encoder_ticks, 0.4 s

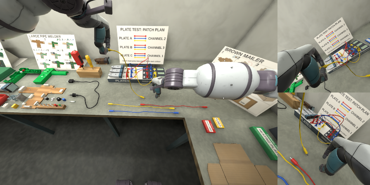R joints 112 50 -100 127 42 -69 75, 632 -99 845, -3 -2 -100, 97 22 -4, 14, tips 21 34 153, 23 82 155, 9 54 93. L joints 134 57 -85 129 67 -88 72, 645 173 1135, 6 4 -100, -100 -1 -7, 0, tips 24 -44 132, 27 -69 135, 9 -56 79. Torso joints 406. Base. Camera 223 3 1351, 63 3 -78, 4 -100 0
3321,2621,908,3491,2524,1268,2897,14,21,34,153,23,82,155,9,54,93,3571,2696,1076,3519,2810,1052,2865,0,24,-44,132,27,-69,135,9,-56,79,406,0,0,2048

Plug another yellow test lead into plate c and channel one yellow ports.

3313,2546,904,3474,2505,1176,2981,14,21,34,153,23,83,155,9,54,93,3572,2698,1077,3516,2813,1052,2861,0,27,-55,128,30,-58,129,9,-56,79,407,0,0,2048
